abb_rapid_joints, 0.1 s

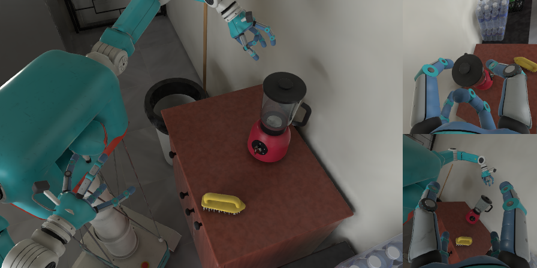R joints 36 27 8 138 104 -75 99, 291 -102 506, -1 100 -7, 97 -1 -25, 126, tips 0 -73 123, 72 0 123, 0 72 123, -72 0 123. L joints -7 107 30 108 -81 60 -55, 464 465 504, 75 -10 -66, 5 -98 19, 79, tips 0 46 123, 46 0 123, 0 -46 123, 17 0 79. Torso joints 622. Camera 637 -320 1113, -26 54 -80, 90 43 0
T_ROB_R: MoveAbsJ [36.5,26.6,7.8,137.7,104.1,-75.2,98.7], vmax, fine, tool0;
T_ROB_R: g_MoveTo 126.1;
T_ROB_R: Set_thumb [0.0,-72.5,123.2];
T_ROB_R: Set_index [72.4,0.0,123.3];
T_ROB_R: Set_middle [0.0,72.4,123.3];
T_ROB_R: Set_ring [-72.4,0.0,123.3];
T_ROB_L: MoveAbsJ [-6.6,107.3,30.5,107.9,-80.8,59.5,-55.1], vmax, fine, tool0;
T_ROB_L: g_MoveTo 78.9;
T_ROB_L: Set_thumb [0.0,45.9,123.3];
T_ROB_L: Set_index [46.4,0.0,123.4];
T_ROB_L: Set_middle [0.0,-46.4,123.4];
T_ROB_L: Set_ring [17.2,0.0,79.0];
Set_torso [622.1];

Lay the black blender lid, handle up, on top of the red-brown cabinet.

T_ROB_R: MoveAbsJ [36.4,26.5,7.7,137.6,104.1,-75.2,98.5], vmax, fine, tool0;
T_ROB_L: MoveAbsJ [-17.0,121.5,27.3,102.5,-76.0,51.2,-52.7], vmax, fine, tool0;
T_ROB_L: g_MoveTo 78.7;
T_ROB_L: Set_thumb [0.0,45.9,123.5];
T_ROB_L: Set_index [46.4,0.0,123.5];
T_ROB_L: Set_middle [0.0,-46.4,123.5];
T_ROB_L: Set_ring [17.2,0.0,78.9];
Set_torso [623.0];
